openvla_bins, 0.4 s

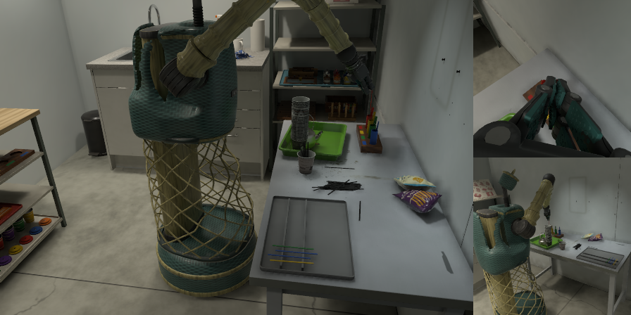R 604 -320 1783, 60 58 56, 38 40 -83, 3. Base. Camera 778, -4 -89 -45

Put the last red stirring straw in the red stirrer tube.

134 152 153 128 128 128 10 128 128 128
